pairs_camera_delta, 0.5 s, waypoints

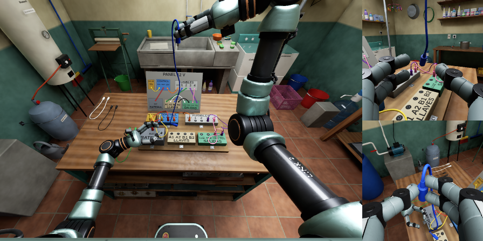R 0 -240 360, -87 6 49, 34 -66 68, 5, tips 0 -12 145, 12 9 147, -12 10 146. L -119 44 657, 90 -39 17, 42 72 -55, 32, tips 0 25 146, 12 -24 147, -12 -24 147. Base. Head 0 48. Camera 747, 0 -67 -74

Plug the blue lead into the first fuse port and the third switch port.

R: position x=+2 y=+0 z=+0 rotation rx=+0.0 ry=-0.2 rz=+0.1 grip=-5 thumb thumb_x=+0 thumb_y=+16 thumb_z=-8 index index_x=+0 index_y=-14 index_z=-6 middle middle_x=+0 middle_y=-12 middle_z=-5 | L: position x=+71 y=-9 z=+31 rotation rx=+5.6 ry=-1.9 rz=-10.3 grip=-1 thumb thumb_x=+0 thumb_y=+0 thumb_z=+0 index index_x=+0 index_y=+1 index_z=+0 middle middle_x=+0 middle_y=+1 middle_z=+0 | base forward=+0 left=+0 turn_left=+0.0
